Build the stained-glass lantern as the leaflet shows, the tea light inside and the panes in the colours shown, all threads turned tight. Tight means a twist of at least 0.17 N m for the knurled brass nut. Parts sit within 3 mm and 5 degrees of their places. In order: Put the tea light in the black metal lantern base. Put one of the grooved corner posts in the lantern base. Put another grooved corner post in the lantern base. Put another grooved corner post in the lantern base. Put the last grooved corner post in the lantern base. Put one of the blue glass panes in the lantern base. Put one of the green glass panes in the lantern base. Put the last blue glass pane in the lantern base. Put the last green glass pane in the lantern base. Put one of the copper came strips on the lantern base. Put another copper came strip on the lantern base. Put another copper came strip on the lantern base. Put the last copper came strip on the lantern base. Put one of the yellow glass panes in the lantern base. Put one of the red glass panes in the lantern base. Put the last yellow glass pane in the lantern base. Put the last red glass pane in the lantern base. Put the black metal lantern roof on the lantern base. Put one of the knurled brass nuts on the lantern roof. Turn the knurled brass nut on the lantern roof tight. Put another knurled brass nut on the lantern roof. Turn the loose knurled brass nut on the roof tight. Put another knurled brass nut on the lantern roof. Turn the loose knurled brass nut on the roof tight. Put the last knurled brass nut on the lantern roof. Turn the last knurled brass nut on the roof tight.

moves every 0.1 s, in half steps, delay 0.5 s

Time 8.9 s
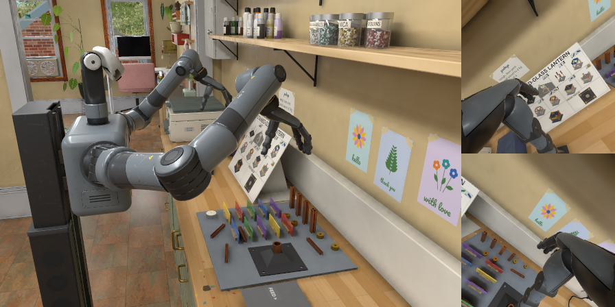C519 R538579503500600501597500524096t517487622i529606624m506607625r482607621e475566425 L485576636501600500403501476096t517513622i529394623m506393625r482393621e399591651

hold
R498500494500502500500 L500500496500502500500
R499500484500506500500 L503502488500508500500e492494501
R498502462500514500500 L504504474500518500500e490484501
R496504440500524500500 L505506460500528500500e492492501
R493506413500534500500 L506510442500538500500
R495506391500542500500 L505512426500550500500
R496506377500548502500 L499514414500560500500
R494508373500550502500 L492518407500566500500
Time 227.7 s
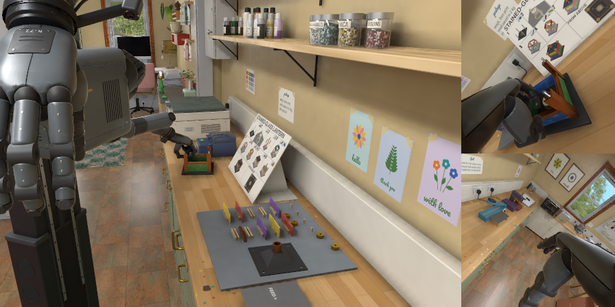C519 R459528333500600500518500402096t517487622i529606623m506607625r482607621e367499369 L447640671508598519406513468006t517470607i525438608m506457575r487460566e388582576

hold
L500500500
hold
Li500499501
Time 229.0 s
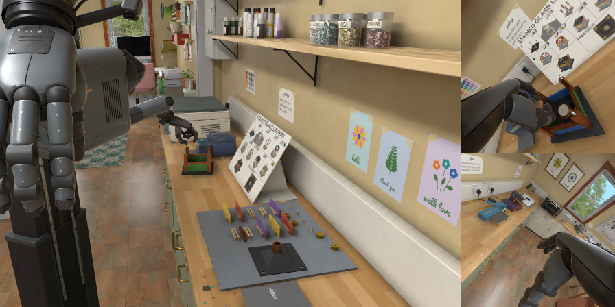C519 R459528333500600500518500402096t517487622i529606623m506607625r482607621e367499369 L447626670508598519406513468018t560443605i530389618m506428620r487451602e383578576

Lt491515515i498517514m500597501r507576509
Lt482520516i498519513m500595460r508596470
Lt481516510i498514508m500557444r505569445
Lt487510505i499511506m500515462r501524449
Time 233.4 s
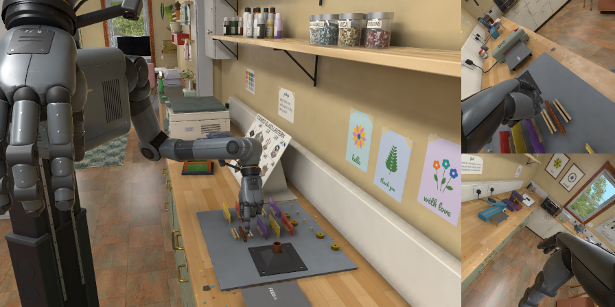C519 R459528333500600500518500402096t517487622i529606623m506607625r482607621e367499369 L513642516496598520483479596000t535423595i530390621m506459565r487462560e433596564

L500510502
L500522502
L500534504500498500500
L498542504
L498538502
L500530500
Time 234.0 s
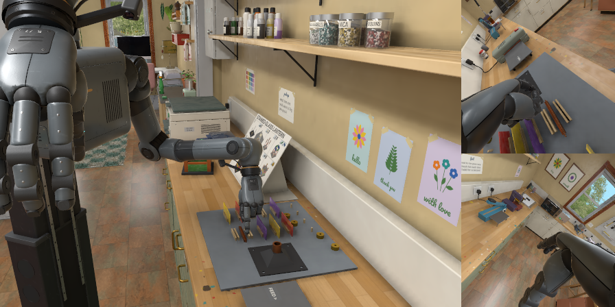C519 R459528333500600500518500402096t517487622i529606623m506607625r482607621e367499369 L513643516496598520483479596000t535423595i530390621m506459565r487462560e432596564

L500520500
L500514500
L500508500i500499499
L500508502i500499499
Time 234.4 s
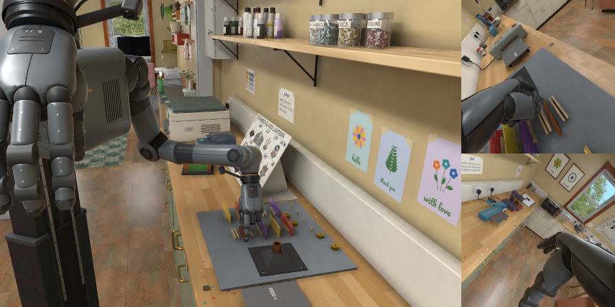C519 R459528333500600500518500402096t517487622i529606623m506607625r482607621e367499369 L513651517496598520482479596000t535423595i530390621m506459565r487462560e431596563

hold
hold
L500502500
L500500502
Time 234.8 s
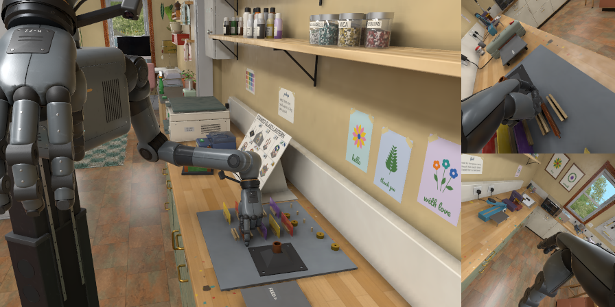C519 R458528333500600500518500402096t517487622i529606623m506607625r482607621e367499369 L513653516497598519482480596000t535423595i529390621m506459565r487462560e431596563

L498498506
L497498512
L495498520
L494498526i500501501
L494498528
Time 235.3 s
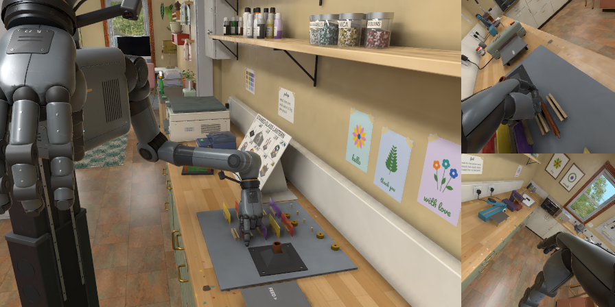C519 R459528333500600500518500402096t517487622i529606623m506607625r482607621e367499369 L513653517496598519482480596000t535423595i530390620m506459565r487462560e431596563

L492500526
L494500526
L494500526
L494500524
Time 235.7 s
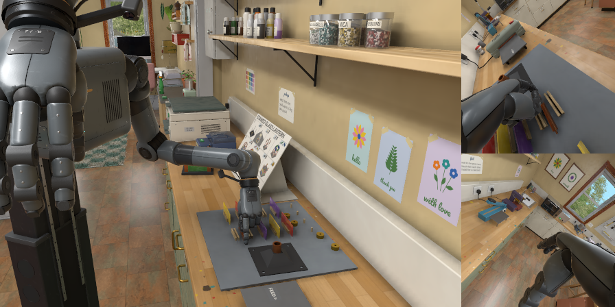C519 R459528333500600500518500402096t517487622i529606623m506607625r482607621e367499369 L512653520496598520482480596000t535423595i530389620m506459565r487462560e430596565

L495500520e490500501
L497496510i500501500
L500490498
L502478494
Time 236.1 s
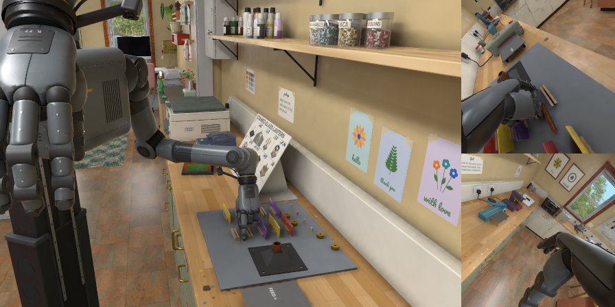C519 R459528333500600500518500402096t517487622i529606623m506607625r482607621e367499369 L510653526496598520482480596000t535423595i530390621m506459565r487462560e428595568

L500470496i500499500
L500470500
L500476502
L500486500
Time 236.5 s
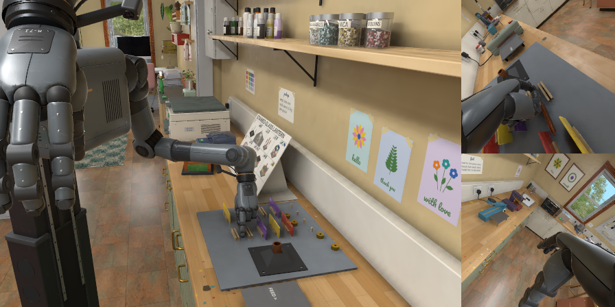C519 R459528333500600500518500402096t517487622i529606623m506607625r482607621e367499369 L510652528496598520482480596000t535423595i529391621m506459565r487462560e427595568

hold
hold
hold
hold
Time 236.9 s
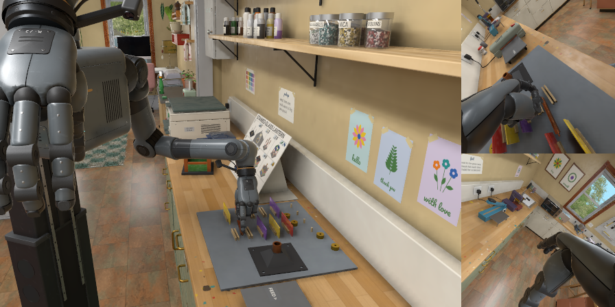C519 R459528333500600500518500402096t517487622i529606623m506607625r482607621e367499369 L510646528496598520482479596000t535423595i530390621m506459565r487462560e427594569

L500492500
L500484500
L500472500
L500464500
L500468500
L500478500
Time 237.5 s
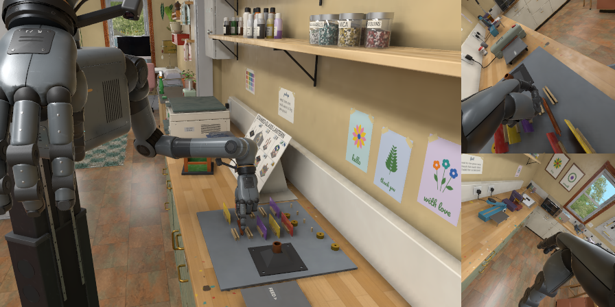C519 R459528333500600500518500402096t517487622i529606623m506607625r482607621e367499369 L510645528496598520482479596000t535423595i530390621m506459565r487462560e427594569

hold
hold
L500500502
hold
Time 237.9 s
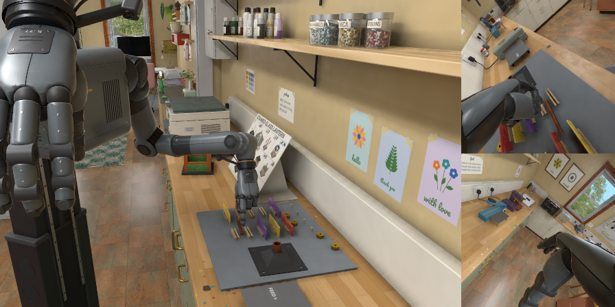C519 R459528333500600500518500402096t517487622i529606623m506607625r482607621e367499369 L510639528496598520482480596000t535423595i530390621m506459565r487462560e428594570

hold
hold
Lt500502502i500501500
Lt499515515i500502501m500500501
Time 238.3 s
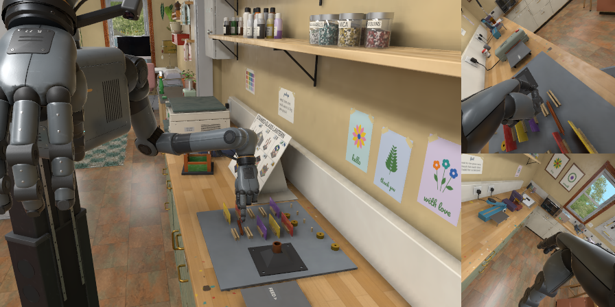C519 R459528333500600500518500402096t517487622i529606623m506607625r482607621e367499369 L510637528496598520482479596000t535423595i530390621m506459565r487462560e428593570

Lt493547530i500503502m500499505r500500502
Lt486573527i500504503m500500506r500499504
Lt485572512m500498508r500498506
Lt488548498m500497506r500498505
Lt493523495
hold
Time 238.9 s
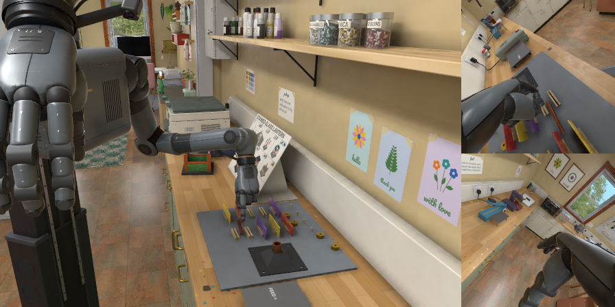C519 R459528333500600500518500402096t517487622i529606623m506607625r482607621e367499369 L510637528496598520482479596009t532450618i529391622m506459568r487462561e428593570

hold
hold
L501500492498506500500t500495502i499505501
L501502480498512500500t500490502i499511501
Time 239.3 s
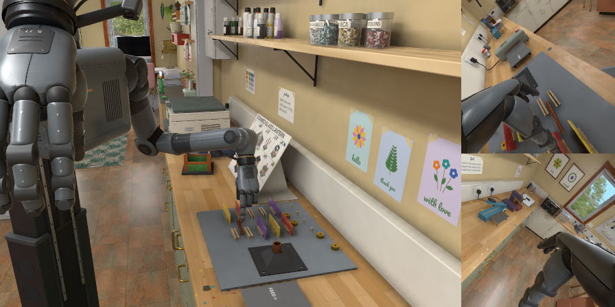C519 R459528333500600500518500402096t517487622i529606623m506607625r482607621e367499369 L510637528496598520482479596068t517511623i529396624m506456575r487460566e428593570

L500504464496524498500t500488501i499510500
L499506448494538498500t500489501i499507499
L496510432492552497500t500493500i499507493
L493514423490564499500i499511487e551500479
L486518431490572501500t500498496i499511485e554498477
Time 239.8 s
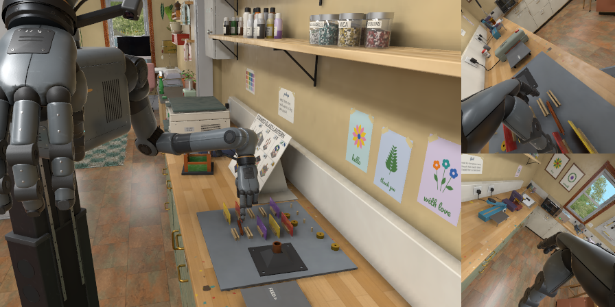C519 R459528333500600500518500402096t517487622i529606623m506607625r482607621e367499369 L510637527497598520485480597066t517510623i528401626m506456575r487460566e429593570

L479520445492574501500t500494492i499510490
L476522470492574505500t500488485i499510496
L476524498494574508500t500490486i499510499
L487526541493568512500t500491491i499511499
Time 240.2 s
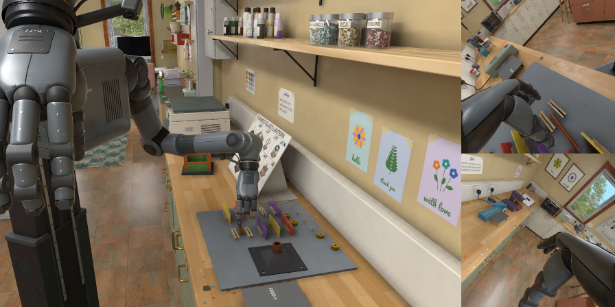C519 R459528333500600500518500402096t517487622i529606623m506607625r482607621e367499369 L510639514504599515516484598045t517497625i527414622m506456575r487460566e438593567

L499526576495560514500t500491497i499505500e544464531
L510524591495542510500t500489499i500504500e538460540
L517518587496524508500t500490500e531456544
L514512565498512506500t500502499i500503499m500500499e522468531
